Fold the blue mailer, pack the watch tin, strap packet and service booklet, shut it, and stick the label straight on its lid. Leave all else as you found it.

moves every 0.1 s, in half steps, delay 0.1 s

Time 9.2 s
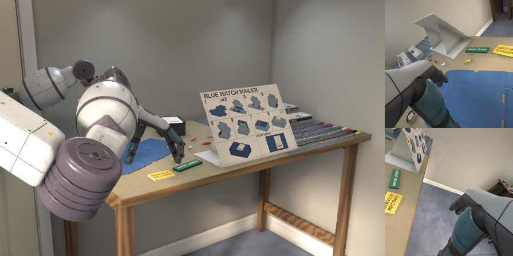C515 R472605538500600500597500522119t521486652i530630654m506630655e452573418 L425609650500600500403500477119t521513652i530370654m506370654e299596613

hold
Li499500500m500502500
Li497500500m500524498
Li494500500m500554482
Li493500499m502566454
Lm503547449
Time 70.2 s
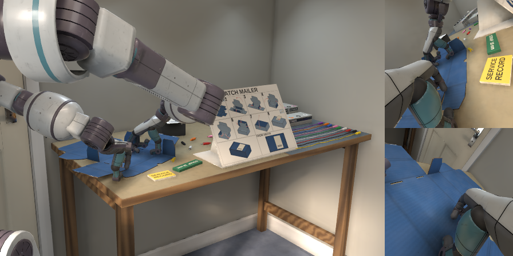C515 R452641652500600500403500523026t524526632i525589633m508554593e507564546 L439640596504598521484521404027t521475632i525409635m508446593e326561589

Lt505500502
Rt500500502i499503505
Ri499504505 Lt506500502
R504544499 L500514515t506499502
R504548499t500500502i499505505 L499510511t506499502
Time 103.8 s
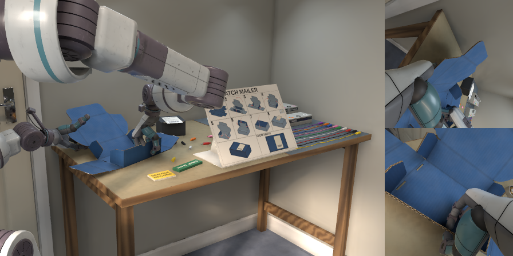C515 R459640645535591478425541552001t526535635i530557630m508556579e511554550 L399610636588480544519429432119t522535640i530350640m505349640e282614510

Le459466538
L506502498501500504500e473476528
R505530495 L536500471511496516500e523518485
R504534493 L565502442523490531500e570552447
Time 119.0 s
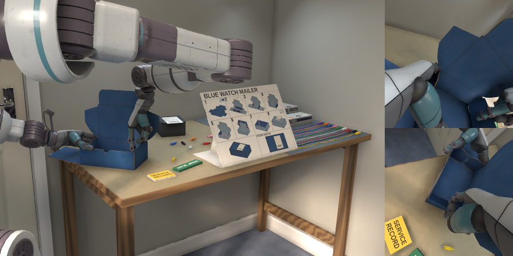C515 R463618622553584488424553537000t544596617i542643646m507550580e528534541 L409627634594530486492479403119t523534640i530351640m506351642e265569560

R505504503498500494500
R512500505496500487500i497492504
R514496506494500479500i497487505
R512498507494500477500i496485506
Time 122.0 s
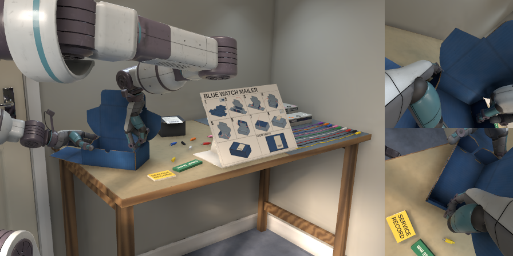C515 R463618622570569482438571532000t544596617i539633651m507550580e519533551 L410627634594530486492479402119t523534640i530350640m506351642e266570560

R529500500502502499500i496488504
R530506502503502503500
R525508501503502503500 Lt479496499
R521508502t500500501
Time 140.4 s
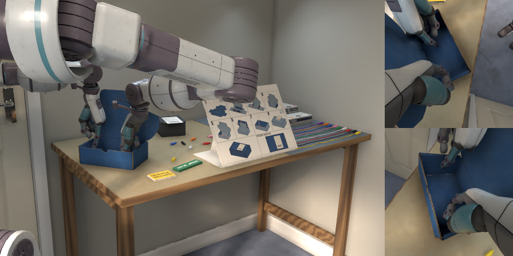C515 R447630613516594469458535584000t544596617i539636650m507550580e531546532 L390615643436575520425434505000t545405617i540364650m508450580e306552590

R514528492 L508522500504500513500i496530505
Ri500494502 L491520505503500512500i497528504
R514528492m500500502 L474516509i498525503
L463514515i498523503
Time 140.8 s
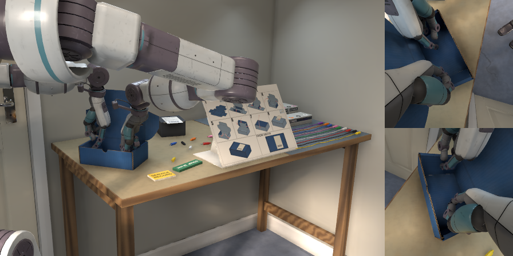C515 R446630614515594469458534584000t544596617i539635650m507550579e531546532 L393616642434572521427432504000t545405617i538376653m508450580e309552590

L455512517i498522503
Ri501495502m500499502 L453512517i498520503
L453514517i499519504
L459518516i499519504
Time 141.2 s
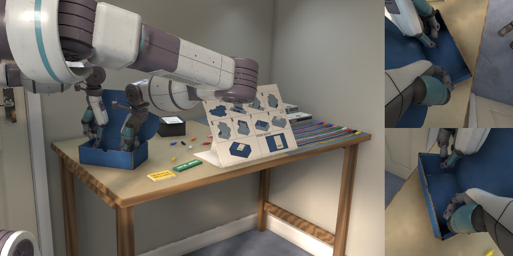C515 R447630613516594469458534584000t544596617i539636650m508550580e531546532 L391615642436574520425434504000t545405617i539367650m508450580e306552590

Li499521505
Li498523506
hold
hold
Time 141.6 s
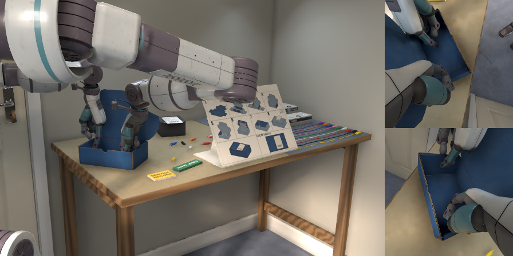C515 R447630613516594469458534584000t544596617i540635650m508550580e531546532 L389615643437575520424435504000t545405617i540362648m508450580e305552589

R512528492i501495502 L477518508499498504500i498525507
R510528493 L483516507495498491500
R509528493m500499502 L487520506494500485500i498524507
R507528494i502496501 L489524505493500481500e469512484
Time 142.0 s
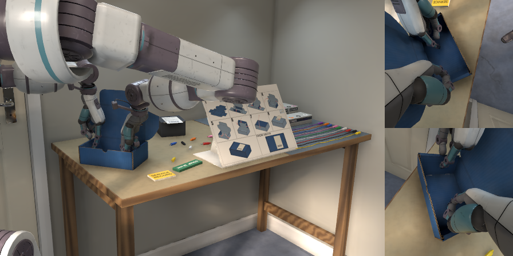C515 R446630614515594470459534585000t544596617i540634651m508549580e531546532 L390618642447584516416446506000t545405617i539370652m508450580e300555587

R507528494i502497501 L489528505493500481500
Ri502498500 L485528506493500483500i499519504
R508528492 L474528509495500491500i500515503
R512528492i502499500 L462524513499500498500i500512502
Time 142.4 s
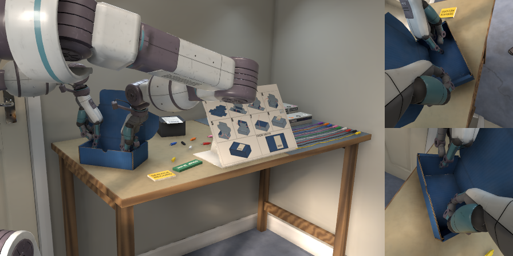C515 R446630614515594470459534585000t544596617i540634650m508549580e531546532 L389620643460591512409459508000t545405617i539373653m508450580e294558583

R514528492m500501502 L456520514i500511502
R516528491 L456518514500500506500i499513503
R518528491 L458516514i499513503
R520528490i502499501 L462514513i499517505
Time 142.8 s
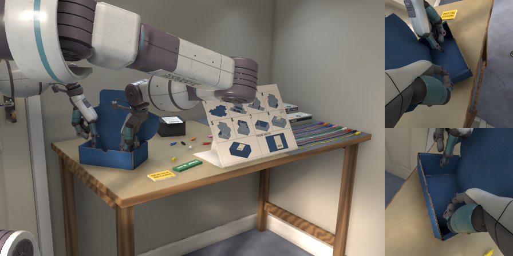C515 R447630613516594469459534584000t544596617i540636649m508550580e531546532 L385620644462592511408461508000t545405617i541358647m508450580e290558582

L470512512
Rm500499502 L476512511i498525509
Li497529510
Li497532510
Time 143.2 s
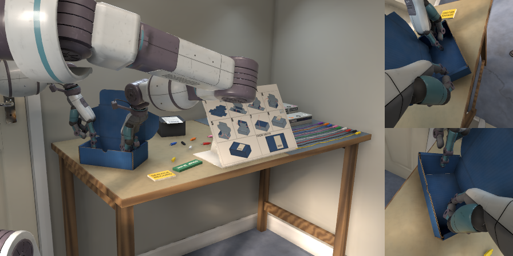C515 R447630613517594469459535584000t544596617i540636650m508551580e531546532 L383620644462592512408461508000t545405617i542353645m508450580e289558581

Li496533511
Rm500498501 Li496535511
L483512507501500512500i495536511
R517530493 L499504502506502523500i495538511
R511530495 L516494498510502535500i495539510
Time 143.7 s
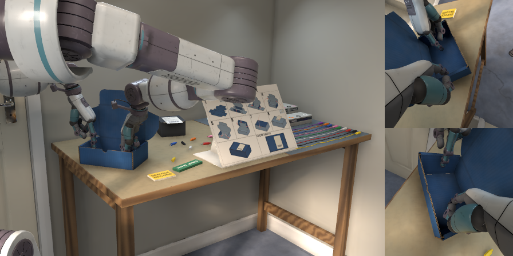C515 R447630613517594469459535584000t544596617i540636650m508550581e531546532 L384619644458590513410457508000t545405617i541356646m508450580e291557583

R509530495 L530492496511500540500
R505530495i501499500 L534492495511500539500i496535507
L530498496509500533500
L524512497507500525500i497523504
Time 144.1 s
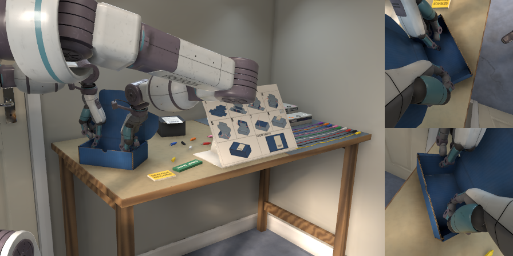C515 R446630614515594470459534585000t544596617i540634650m508549580e530546532 L392616642439577519422437505000t545405617i539378653m508450580e306553589

Ri501501499 L514522498504500515500i498515502
L504528501i499508501
Ri501502499 L497526503i500502501e509502502
Ri501500500 Li500497500
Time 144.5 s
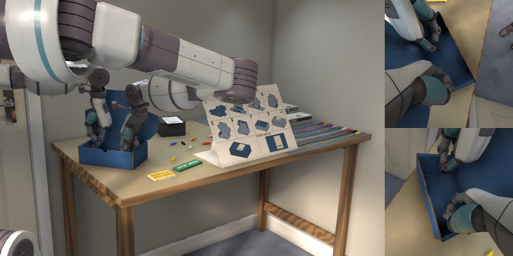C515 R446630614515594469459534585000t544596617i540634650m508549580e530546532 L395618641435573520426433504000t545405617i537388655m508450580e311553590

R507528494m500501501 L491516507i501494500
Li501492499
Li501492499
Ri501501500 Li501493499
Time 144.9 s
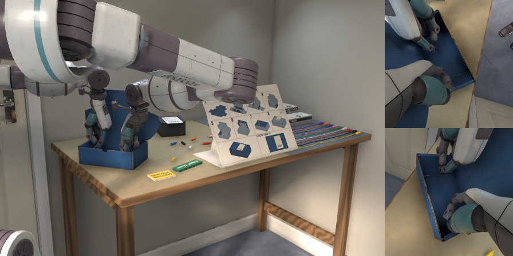C515 R446630614515594469459534585000t544596617i540634650m508550579e531546532 L394619641434573520426432504000t545405617i539377654m508450580e311553590

L499510502i500496499
Rm499501502 L502516499501498502500i500495499
Ri501502500 L508522498i500494498
Rm500501503 L510524499i501494498
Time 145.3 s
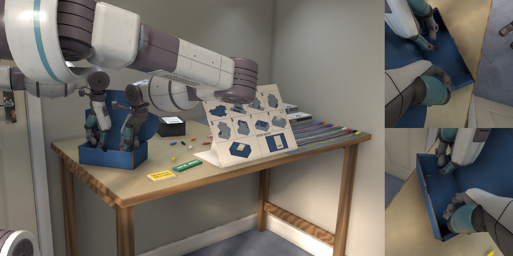C515 R446630614514594469459534585000t544596617i540634650m507550579e531546532 L395621640434572519427432503000t545405617i539371652m508450580e311555590

Ri501503500 L508520500i501495498
Ri501504499m500500503 L504514501
Ri501505498 L501506504i500497499
L491498507i501495498
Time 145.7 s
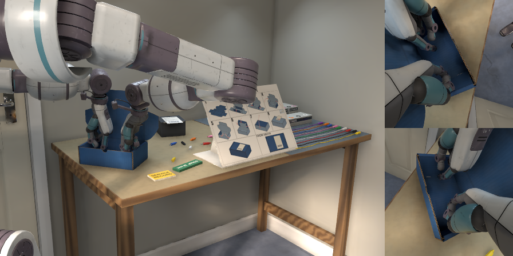C515 R446630614515594469459534585000t544596617i540634650m507550580e531546532 L396623640434572520427432503000t545405617i539367651m508450580e312555589

L482488509i501494498
R509528493i502506498 L476484511
R512528492 L474484511
R514528492m500499502 L474490511
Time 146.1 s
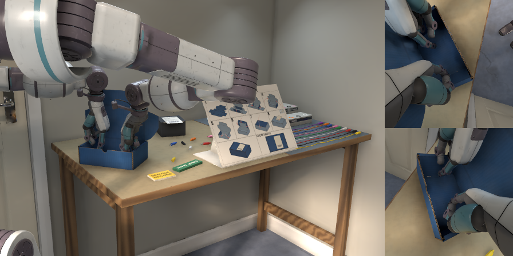C515 R446630613515594469459534584000t544596617i540635650m507551580e531546532 L391619641434572520426432503000t545405617i541358647m508450580e308554589

R517528493 L474496511499498502500i500503501
R519530493i502506497 L474498511i499505502
R521530492i502506497m501499501 L477500513i499507503
L480502512i498512506
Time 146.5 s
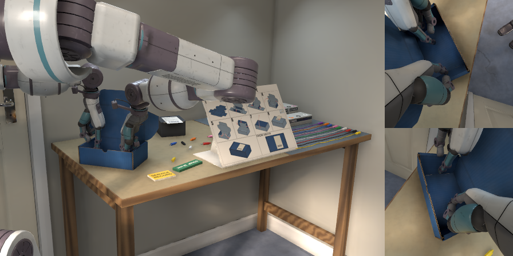C515 R447630613516594469458535584000t544596617i540636650m507550581e531546532 L387618642434573519426433503000t545404616i543348642m508450580e305553589

R521530492 L482504509i497516508
Rm500498500 Li496520510
Li496522511
Rm500498499 Lt499500501i496526512
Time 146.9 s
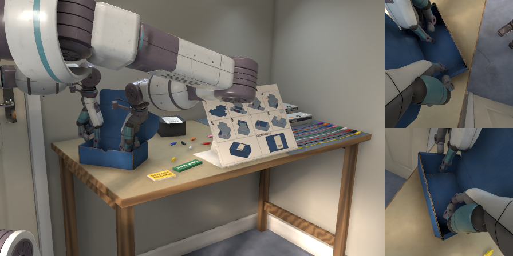C515 R447630613516594469458535584000t544596617i540637649m508551581e531546532 L386617642435574519425433503000t545404617i543346640m508450580e304553589

Li496528512
Ri502504498m500498499 Li495529512
Li495530512
Ri502504499m500498499 Li495531511
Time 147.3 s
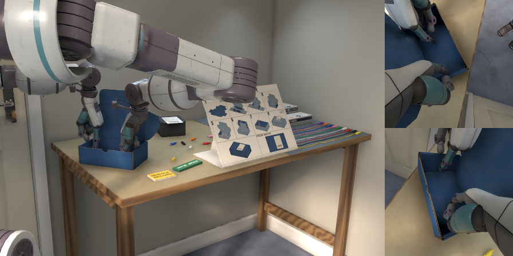C515 R447630613517594469458535584000t544596617i540637649m508550581e531546532 L386617642435574518425434503000t544405617i541352644m508450580e303553589

Rm500498498 Li496532511
Li496531510
Li496532509
Rm500497499 Li496533509
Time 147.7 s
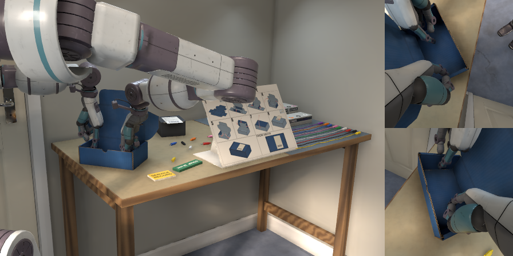C515 R447630613516594469458535584000t544596617i540636650m508550580e531546532 L387617642435574518425434503000t544405618i541359647m508450580e304553589

Ri502505498
L490506509t500499500i496534509
R516530491i502505497 L494506508t500499499i495535508
R514530492i502506497 L496510507t500498499i495536508
R512530492i502505497m500498498 L496516507t500497498i495536508
R512530492 L494520508t500496496i495536507
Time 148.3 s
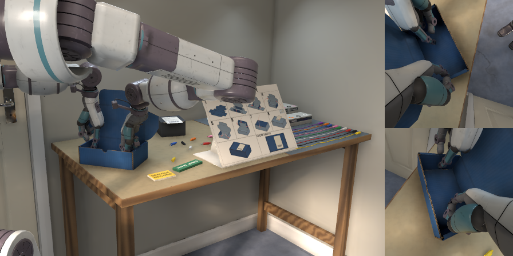C515 R447630614517594469458535584000t544596617i540636650m508549580e530546532 L388618642435574518425434504000t544408620i541362649m508450580e305553589

Rm499499499 L491526507t500494495
Ri501504499 L491532507
L491534507
Rm500499500 L490536507i495532506
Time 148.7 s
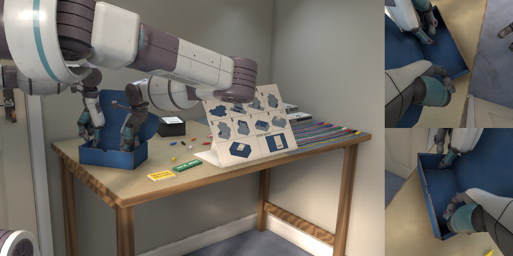C515 R446630613516594469458535584000t544596617i540636649m507549579e530546532 L388618642437576518424435505000t544410621i540366650m508450580e305554588

Ri502504498 Lt500489492
Rm501500500 Lt499488491i495530505
Lt500487491
Ri502503499m501499501 Lt500486491i495529505
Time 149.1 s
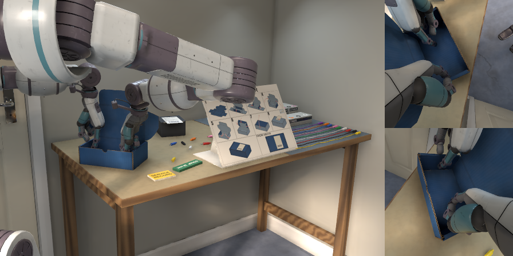C515 R446630613516594469459535584000t544596617i540636649m507550578e530546532 L388619642438577517423437505000t544410620i540366650m508450580e304554588

Ri502503500 L491534507t500486490
Rm500499502 Lt500487492i496528505
Rm500499502 L495534504510498520500t500487490
Ri502504498 L499534502512498528500t499486489i496527505
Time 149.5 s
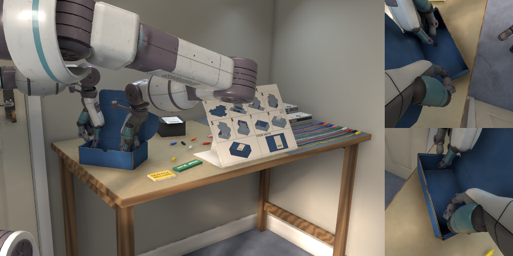C515 R446630613516594469459535584000t544596617i540636650m508550579e530546532 L388619643439577517422437506000t544409620i540366650m508450580e304554588

Ri502505498 L502534501511498532500t500485489
Rm500499502 L504534501513498534500t500485488
Ri502504498 L504536501512498530500t500484487e543496511
Ri503505497 Lt500483486i496527506
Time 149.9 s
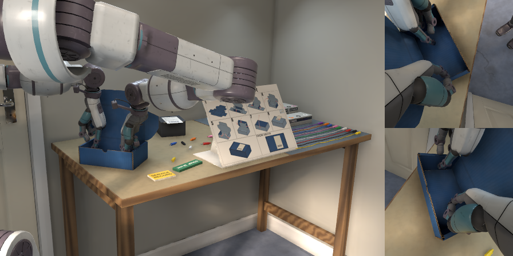C515 R447630613516594469459535584000t544596617i540636650m508550579e530546532 L389618642432570519429430504000t544411622i540365650m508450580e310552590

Lt500482485
Ri502503498 Lt500481484
Ri502503499 Lt500480483i496525505
Lt500480482
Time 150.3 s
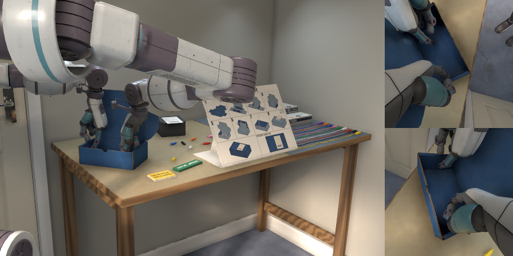C515 R447630613516593468459536584000t544596617i540637649m508550579e530546532 L390617642431569519430429503000t544411624i540366650m508450580e310552590

Rm500499503 Lt500478478i497524505
Lt500478476
Lt500477475i497523505
Ri502502499 L499544502t500477475
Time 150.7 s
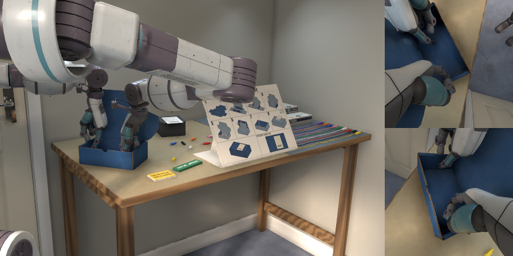C515 R447630613516593468459536584000t544596617i540637649m508550579e530546532 L389617642431569520430429503000t544410623i540365650m508450580e310552590

L501544502t500480478
L496516509t500505503i499517504
L492512508t499509508i498514503
Lt499510508i497513503
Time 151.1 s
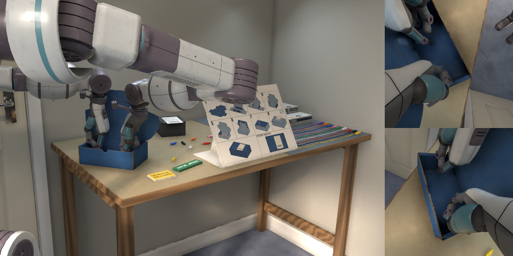C515 R447630613517594469459535584000t544596617i540637649m508549579e530546532 L391621641428566521432426502000t545396610i540373652m508450580e313553591

R513530494i502502500
Rm499500503 Lt500503502i497511503
L488516508t500503503i497510503
Ri502503499 Lt500503504i497509503
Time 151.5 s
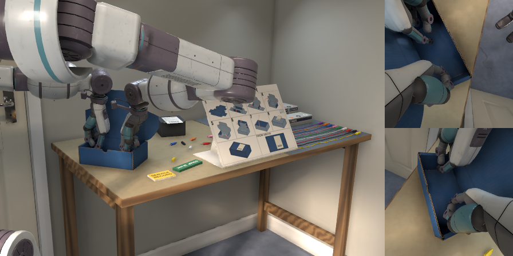C515 R447630613517594469459535584000t544596617i540637650m507549580e530546532 L392621641427565521433426501000t544402615i540372652m508450580e313553591

Ri502504498 Lt500504504
L488516508t500504504
R511530495 L491504507500500500500t500504504i497509502
R509530495i502503498 L497488503497500490500t500504504i497507502
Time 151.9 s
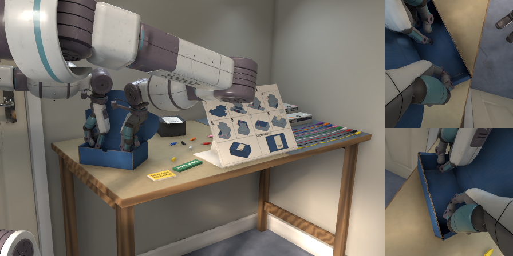C515 R447630613517593469459536584000t544596617i540637650m507549580e530546532 L392620641428566521432426501000t544404616i539372653m508450580e312553590

R507528496m501500502 L495470504496498478500t500503504i497506502
Ri501502499 L490460501496494470500t500499500i499504501
R507526496m501501503 L481460499495490466500t500498498i500501500
L475462499497490466500i501498499
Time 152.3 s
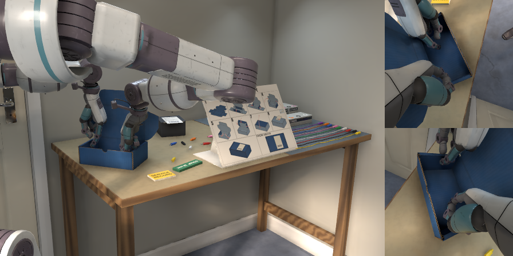C515 R446630613516594469459535584000t544596617i540636649m508549580e530546532 L390612641443580516419442500000t544406619i537376654m508450580e300553588

L466474503497488468500i501497499
Rm499501503 L460490505495488468500i502490497
L462510504496488472500i502490497e430514463
R507526496e493500510 L470520504498490478500
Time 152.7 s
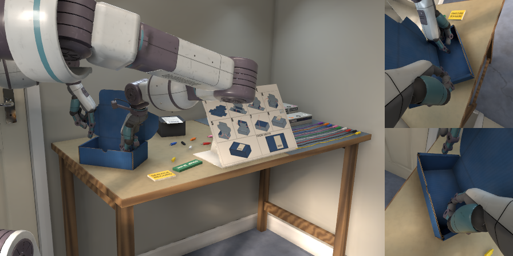C515 R446630613516594469459535584000t544596617i540636650m508550580e530546532 L383608641462592511408462493000t544405617i539367651m508450580e284555580

L484520502498494486500
hold
hold
L503506503
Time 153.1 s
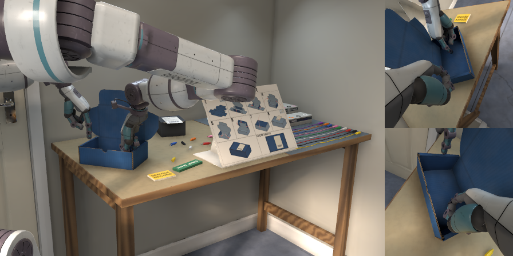C515 R446630613516594469459535584000t544596617i540636650m507550580e530545532 L381610641468594510406468491000t544405617i540364650m508450580e279556577

Rm500501502
hold
L501506504
Rm500500502 L503508503
L503510503
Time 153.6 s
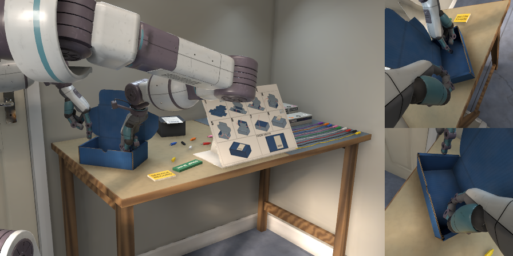C515 R446630613516594469459535584000t544596617i540636650m508550580e531545532 L381611641467594510406468491000t544405617i540364650m508450580e280556577

hold
hold
hold
L501512504
L499524504
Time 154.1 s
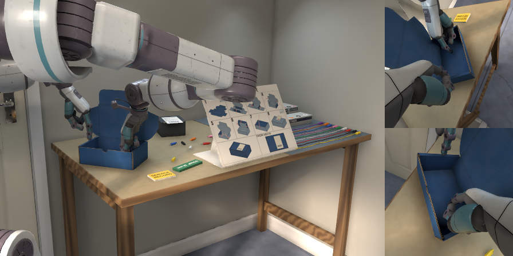C515 R446630613516594469459535584000t544596617i540636650m508550580e531545532 L381612641467594510406468491000t544405617i540364650m508450580e280557577

Rm500499503 L499530502
L501532502i500499499
L499538502
L497542503i501499499
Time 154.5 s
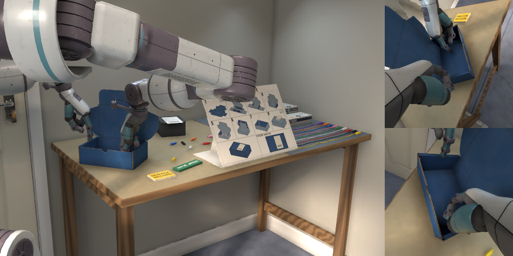C515 R446630613516594468459535584000t544596617i540636650m508550580e530545533 L381614641471595510404472491000t544405617i539365650m508450580e279559576

Rm500500502 Li502498499
L495538504i502498500
Li502496499
hold
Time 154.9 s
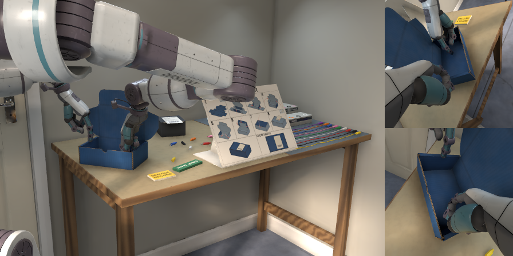C515 R446630613516594469459535584000t544596617i540636650m508550580e530545533 L381615641474596510404475492000t544405617i539367650m508450580e278560575

Rm500500501
Ri502502499 Li503495499
L497530503
L495500504
Ri503502499 L492472502500496516500
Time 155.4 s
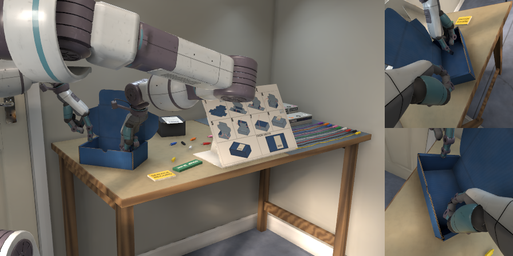C515 R446630613515594469459535584000t544596617i540636649m508550580e530546532 L381615641474596510404475491000t544405617i539365650m508450580e278559575

Ri503503499 L496470487505480509500i503497499
L497480468508462500500i500501500
L498498455508454492500i499502501
L500502456509454489500i498502501
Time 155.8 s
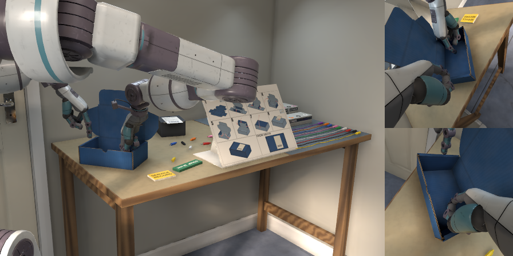C515 R446630613515594469459535585000t544596617i540635650m508550580e531545532 L379610636471596507407474472000t544405617i542362649m508450580e272560571

L503506460509454487500
L502508468508454485500i499501500e469522465
L485508498503462482500
Rm499499502 L465508531498472478500
